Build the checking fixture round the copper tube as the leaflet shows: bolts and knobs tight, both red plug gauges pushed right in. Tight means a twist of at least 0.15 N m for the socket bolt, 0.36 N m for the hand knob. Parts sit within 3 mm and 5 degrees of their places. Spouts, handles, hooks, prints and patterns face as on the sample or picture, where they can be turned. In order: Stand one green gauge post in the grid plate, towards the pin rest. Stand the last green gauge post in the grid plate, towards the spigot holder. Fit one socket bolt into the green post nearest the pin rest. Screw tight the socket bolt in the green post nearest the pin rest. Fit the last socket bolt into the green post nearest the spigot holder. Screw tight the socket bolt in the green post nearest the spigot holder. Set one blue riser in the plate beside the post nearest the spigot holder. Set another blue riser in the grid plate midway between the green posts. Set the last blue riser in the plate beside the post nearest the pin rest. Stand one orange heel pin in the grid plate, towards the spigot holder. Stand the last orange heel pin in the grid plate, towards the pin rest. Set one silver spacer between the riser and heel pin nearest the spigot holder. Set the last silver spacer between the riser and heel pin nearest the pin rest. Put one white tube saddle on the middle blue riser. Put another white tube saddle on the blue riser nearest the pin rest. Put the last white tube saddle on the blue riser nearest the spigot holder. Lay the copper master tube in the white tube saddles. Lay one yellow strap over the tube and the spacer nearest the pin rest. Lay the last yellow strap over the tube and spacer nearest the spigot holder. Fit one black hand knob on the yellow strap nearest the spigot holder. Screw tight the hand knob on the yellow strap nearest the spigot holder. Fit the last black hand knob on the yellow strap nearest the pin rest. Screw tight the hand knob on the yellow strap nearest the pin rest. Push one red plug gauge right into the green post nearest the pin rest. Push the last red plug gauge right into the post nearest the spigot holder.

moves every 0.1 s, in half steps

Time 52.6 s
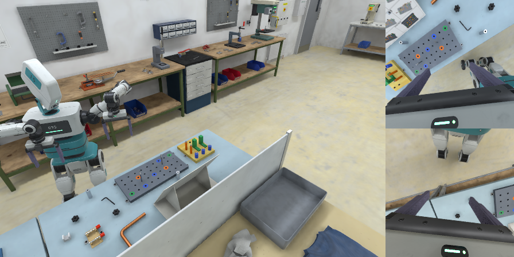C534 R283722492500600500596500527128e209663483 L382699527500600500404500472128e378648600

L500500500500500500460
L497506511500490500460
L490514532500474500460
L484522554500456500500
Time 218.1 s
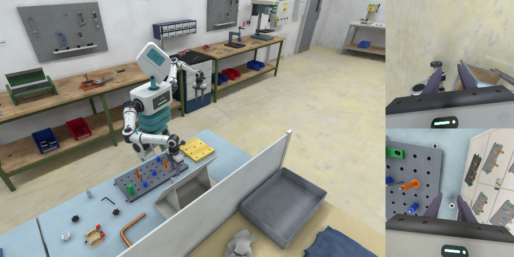C534 R465764510500600500564500423048e395701534 L512743735500600500591500458050e453662780

R474500451
R483500470500498500500
R492500488
R497500497
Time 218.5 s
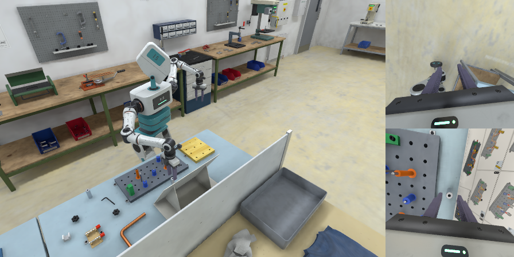C534 R461764503501600501565500424048e393701534 L512743735500600500591500458050e453662780

hold
hold
hold
R500518500500502500500
R498536501
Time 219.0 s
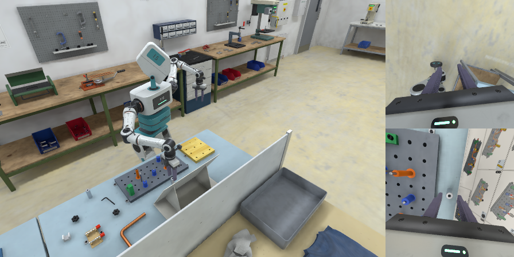C534 R461767503500600500564500423048e393701534 L512743735500600500591500458050e453662780

R498546501
R500546500498500501500
R500540500
R500530500500500500460
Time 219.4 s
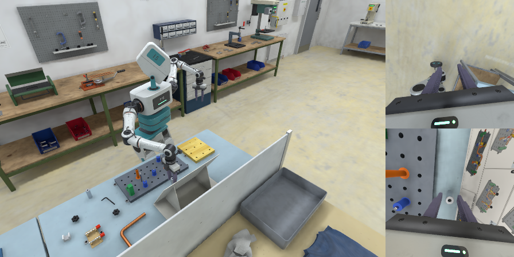C534 R461776503500600500564500423048e393705534 L512743735500600500591500458050e453662780

R500516500500500500460
R500504500500500500460
hold
R500500500500500500469
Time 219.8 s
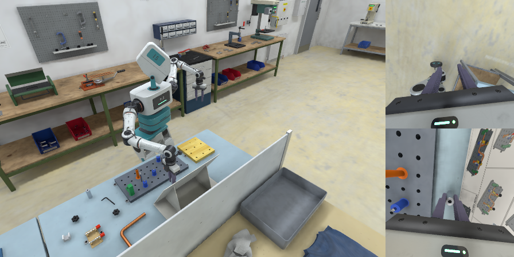C534 R461777503500600500564500423023e393706534 L512743735500600500591500458050e453662780

hold
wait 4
R497472505500496500500
R494444514500488500500
R482422539500470500500
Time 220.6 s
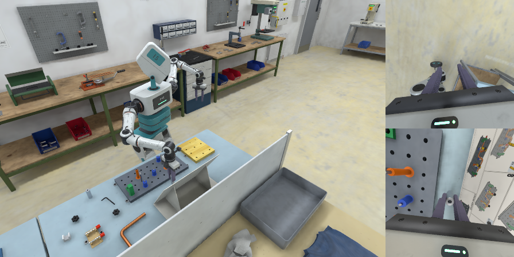C534 R460769505500600499570500428023e391704534 L512743735500600500591500458050e453662780

R469416565500450500500
R458422585502434501500
R453432597502424501500
R450442602502420501500
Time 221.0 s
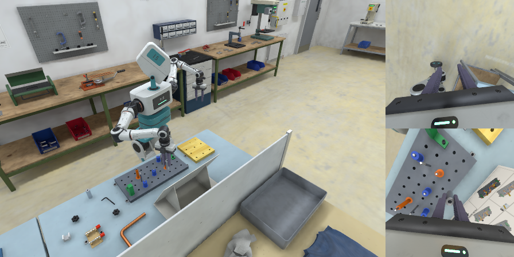C534 R451753524501600499596499472023e378698533 L512743735500600500591500458050e453662780

R448446602502420501500
R450450602501418502500e459482501
R454458599501422502500e470484504
R463484579503440503500e478492504
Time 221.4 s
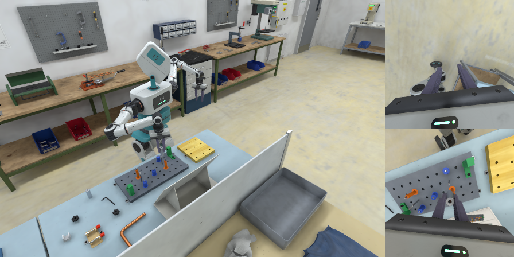C534 R441744543501600498597499524023e368695533 L512743735500600500591500458050e453662780

R476506553503460503500
R489510526502478501500
R496504507
hold
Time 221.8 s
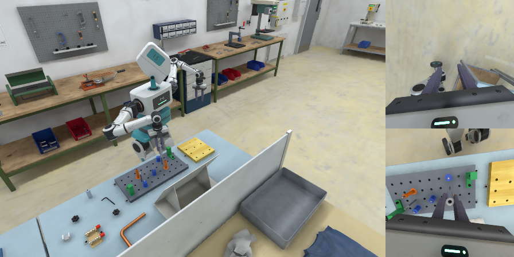C534 R438745550500600500591500542023e366695534 L512743735500600500591500458050e453663780

R500500500
hold
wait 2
R500508500
R501518502
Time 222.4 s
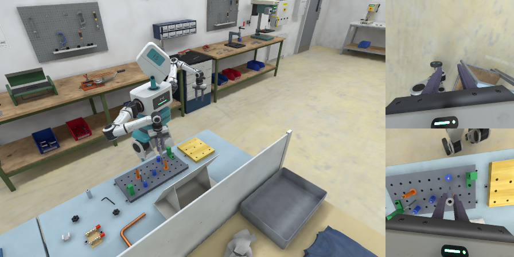C534 R438746550500600500591500542023e366695534 L512743735500600500591500458050e453663780

R500522500
R500518500
hold
hold
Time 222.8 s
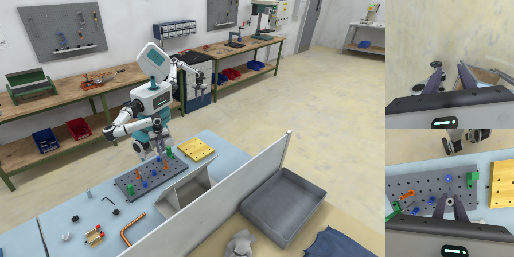C534 R438749550500600500591500542023e366696534 L512743735500600500591500458050e453663780

R500500500
hold
R500502500
R500512500
R500524500
R500528500
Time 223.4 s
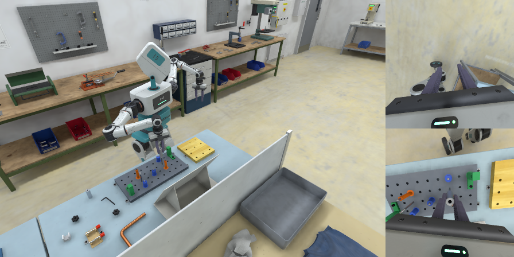C534 R438751550500600500591500542023e365697534 L512743735500600500591500458050e453663780

R500524500
R500514500
hold
hold
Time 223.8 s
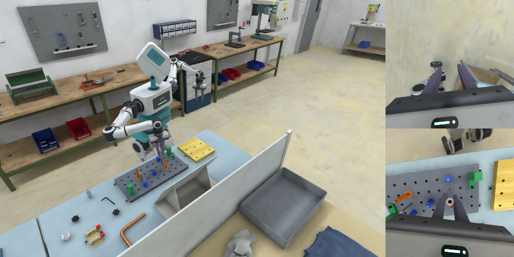C534 R438756550500600500591500542023e365698534 L512743735500600500591500458050e453663780

R500514500
R500530500
R500540500
R500544500
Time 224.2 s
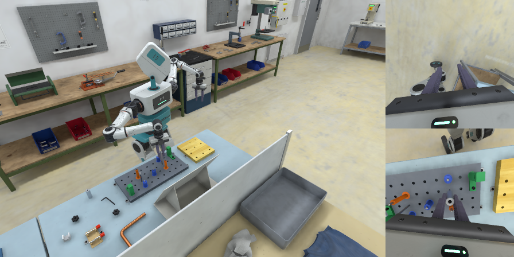C534 R438761550500600500591500542023e365699534 L512743735500600500591500458050e453663780

R500544500
R500542500
R500536500
R500526500
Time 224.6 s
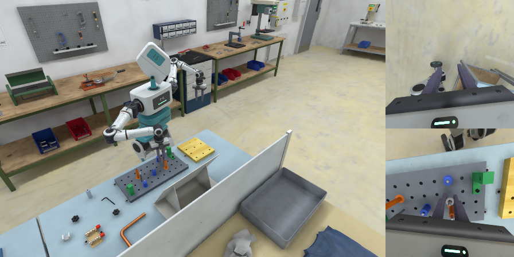C534 R438771550500600500591500542023e364702534 L512743735500600500591500458050e453663780

R500512500
hold
hold
R500500500
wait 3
R500500500500500500515
hold
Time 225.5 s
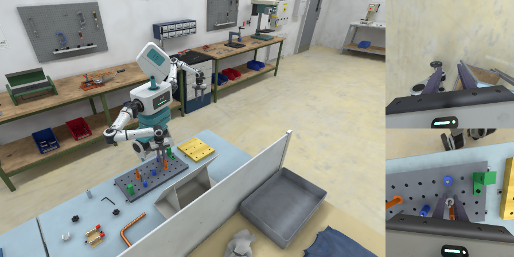C534 R438772550500600500591500542023e364702534 L512743735500600500591500458050e453663780

hold
hold
hold
hold
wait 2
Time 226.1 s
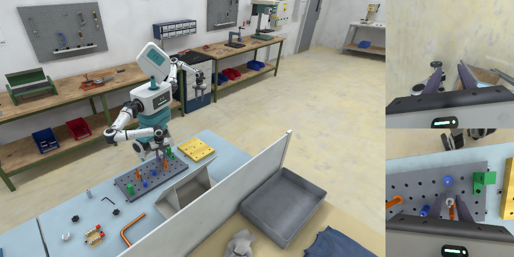C534 R438772550500600500591500542038e364702534 L512743735500600500591500458050e453663780

R500478500
R498450499
R487420491500508500500
R469406480500516500510
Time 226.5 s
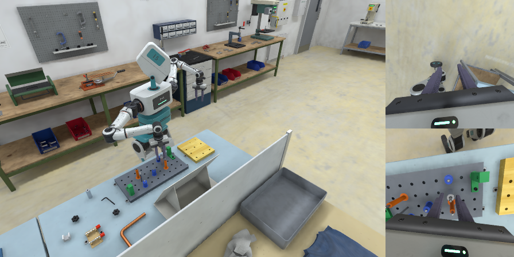C534 R437764550500600500591500541038e363700535 L512743735500600500591500458050e453663780

R439422463500532500500
R414448446501546502500
R399474438502552501500
R396490434500554500500
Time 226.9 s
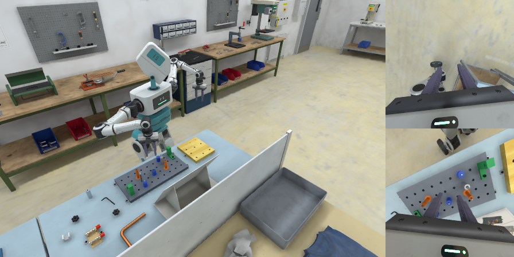C534 R420749539501600500600499510048e346695541 L512743735500600500591500458050e453663780

R396502434500554500500
R398508434501554502500
R396512434501556502500e436492552
R396514434499556502500e447496548
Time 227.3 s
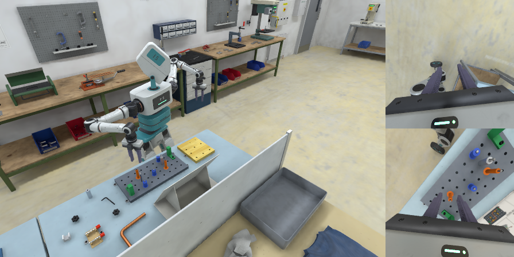C534 R397750524501600501595500468048e328693553 L512743735500600500591500458050e453663780

R396514434498554501500e458496543
R396514434500554500500e464498540
R398514434500554500500
R398514434499554502500
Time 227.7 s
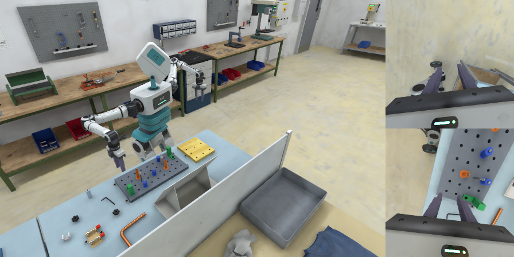C534 R374753509501600501573500432048e320692562 L512743735500600500591500458050e453662780

R398514436499554502500
R398512436499554502500
R398512434498554501500e503504495
R398514434498554501500
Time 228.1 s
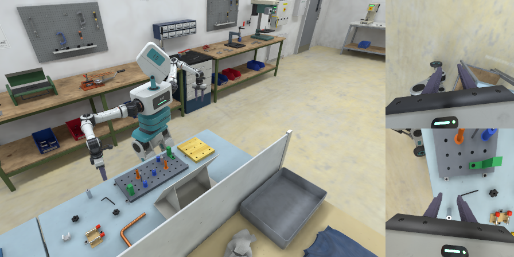C534 R351756495501600501539500408048e319691563 L512743735500600500591500458050e453662780

R400518435498554501500
R408522439499550502500
R432530453499536502500
R460534470499522502500
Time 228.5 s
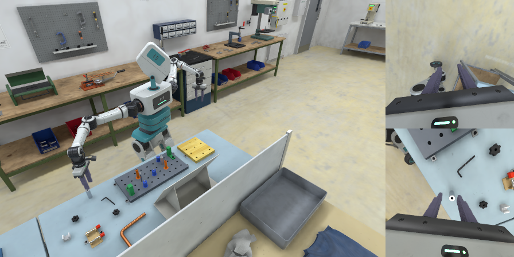C534 R333760484501600501507501400048e324692557 L512743735500600500591500458050e453662780

R483524486
hold
hold
hold
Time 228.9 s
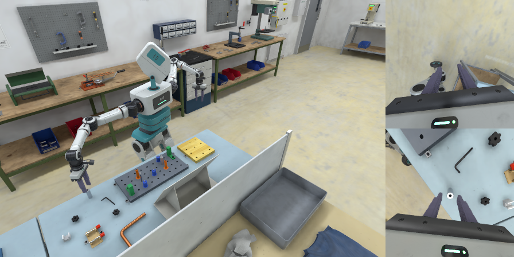C534 R329764481500600500500500400048e325692556 L512743735500600500591500458050e453662780

hold
R499516496
R499534496
R501546498
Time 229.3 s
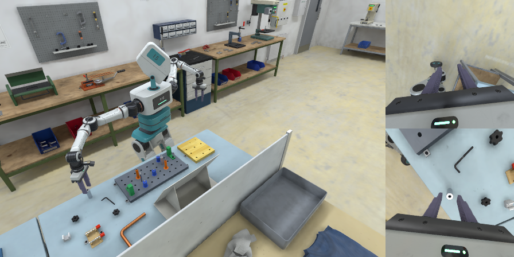C534 R329768481500600500500500400048e325693555 L512743735500600500591500458050e453662780

R502548499
R500540500
R500528500500502500460
R500514500499502498460
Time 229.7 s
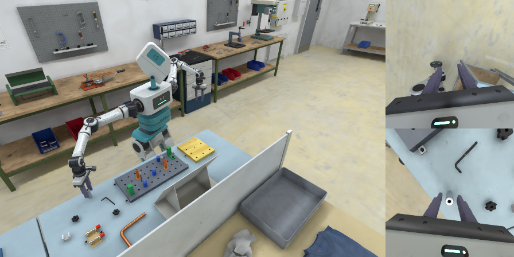C534 R329776481500600500500500400048e327694554 L512743735500600500591500458050e453662780

R500504500499500498460
hold
R500500500500500500469
hold
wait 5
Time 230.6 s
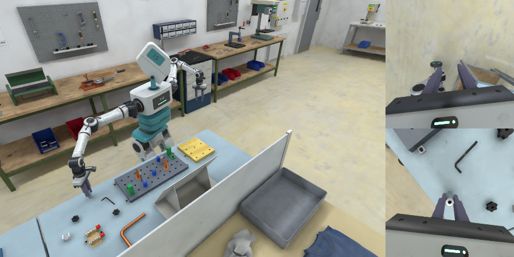C534 R329777481501600500500500400023e327694554 L512743735500600500591500458050e453662780

R514480504500508500500e490504509
R534462511500522500500
R565456523500546500500
R593456534500566500500
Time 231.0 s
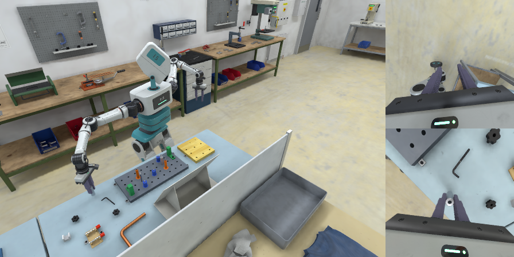C534 R337771483500600500481500402023e324693557 L512743735500600500591500458050e453662780

R607458538500576500500
R609460539502578499500
R611460539501578498500e509504489
R613460538501580498500e516508483
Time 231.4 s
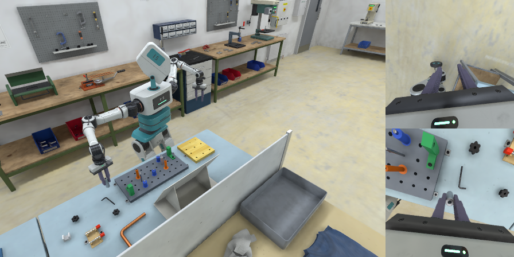C534 R361762492500600499431499428023e324692557 L512743735500600500591500458050e453663780

R611460539501580498500e524508474
R611460539501580498500
R611460539502580499500
R609460539502580499500
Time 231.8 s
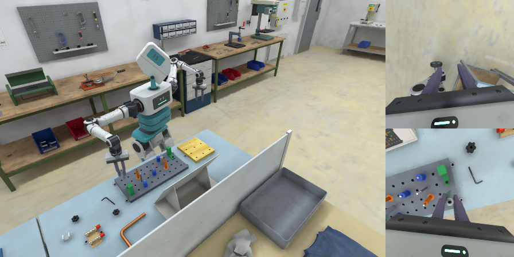C534 R382754499500600499404500472023e330693551 L512743735500600500591500458050e453663780

R604464537500576500500
R595466533499568498500
R571474523499550498500
R544484514502532499500
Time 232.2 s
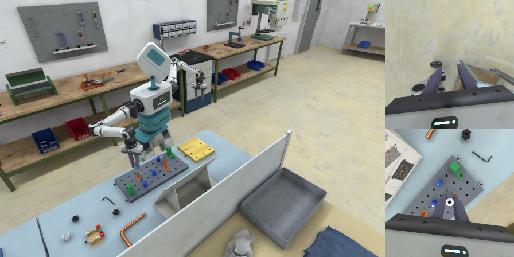C534 R405745507500600499404500528023e341695543 L512743735500600500591500458050e453663780

R519494507502516499500
hold
hold
hold
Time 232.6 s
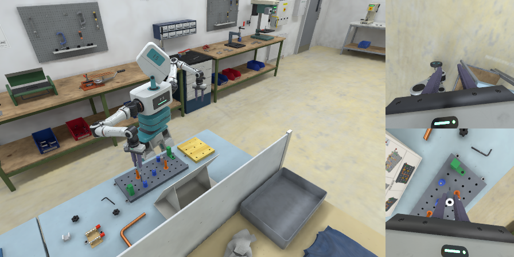C534 R408745508500600500406500535023e343695542 L512743735500600500591500458050e453663780

R500500500
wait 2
R500510500
R501520502
R500520500
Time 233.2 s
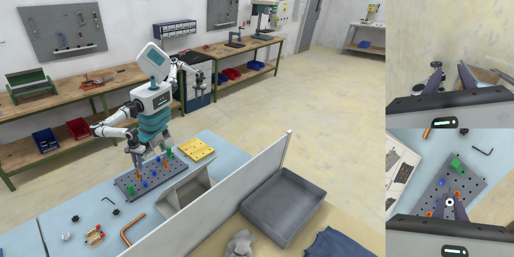C534 R408747508500600500406500535023e342695542 L512743735500600500591500458050e453663780

R500516500498500501500
R500510500
hold
hold
hold
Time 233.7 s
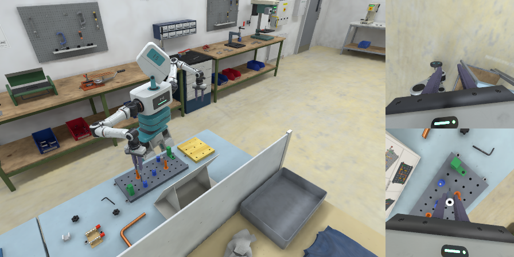C534 R408749508500600499406500535023e342695543 L512743735500600500591500458050e453663780

R500512500
R500526500
R500530500
R500524500
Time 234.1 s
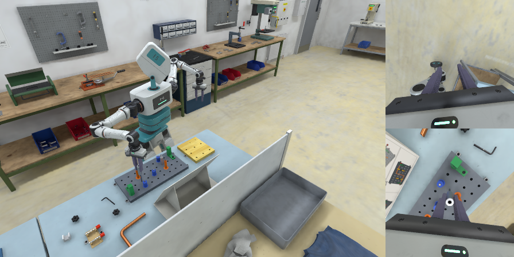C534 R408754508500600499406500535023e341695543 L512743735500600500591500458050e453663780

R500512500
hold
hold
R498508499
R497506497
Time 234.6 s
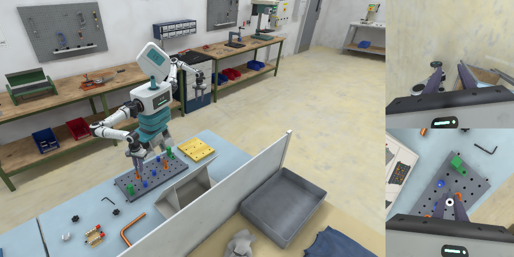C534 R408754508500600499406500535023e341695543 L512743735500600500591500458050e453663780

R499504496
R501504498
hold
R504504501
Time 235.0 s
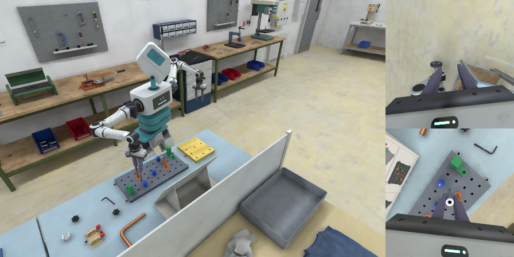C534 R408754508500600499406500535023e342695543 L512743735500600500591500458050e453663780

R502504501
R499504502
hold
R496506501
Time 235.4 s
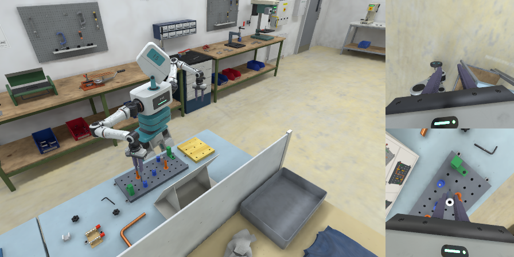C534 R408754508500600498406501535023e341695543 L512743735500600500591500458050e453663780

R498508501
R499512498
hold
hold
